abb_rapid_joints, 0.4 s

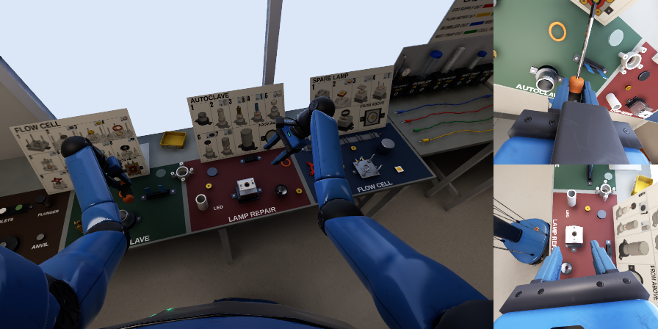R joints -3 36 70 38 -109 77, 606 -56 255, -14 57 -81, 89 43 15, 56. L joints 36 29 70 10 -102 0, 518 483 149, 5 -17 -98, 56 -81 17, 27. Torso joints 845. Base. Camera 103 4 910, 57 3 -82, 6 -100 0
T_ROB_R: MoveAbsJ [-3.3,35.8,69.9,37.7,-108.7,76.6], vmax, fine, tool0;
T_ROB_R: g_MoveTo 55.7;
T_ROB_L: MoveAbsJ [35.7,28.6,70.0,10.0,-102.0,0.2], vmax, fine, tool0;
T_ROB_L: g_MoveTo 27.1;
Set_torso [845.0];
Set_base [0.0,0.0,0.0];

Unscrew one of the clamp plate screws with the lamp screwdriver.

T_ROB_R: MoveAbsJ [-2.2,32.4,78.5,45.8,-104.1,103.9], vmax, fine, tool0;
T_ROB_R: g_MoveTo 50.7;
T_ROB_L: MoveAbsJ [27.9,29.8,69.5,17.8,-102.7,22.4], vmax, fine, tool0;
T_ROB_L: g_MoveTo 0.0;
Set_base [0.0,0.1,0.0];
